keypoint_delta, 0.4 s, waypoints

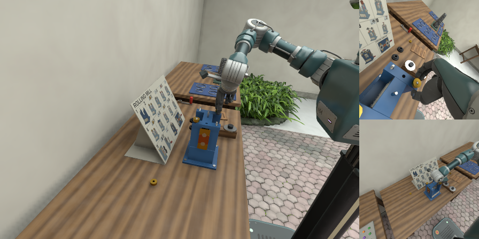R 200 374 777, -1 100 0, 16 0 99, 34, tips 15 22 124, 23 72 125, 6 72 125, -10 40 66, -22 39 59. Base. Camera 1362, 4 49 87, 100 -8 0

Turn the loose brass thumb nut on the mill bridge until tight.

R502502502548500510452500490t500499500i500501500m500500500r500499500l500500500 B500500500
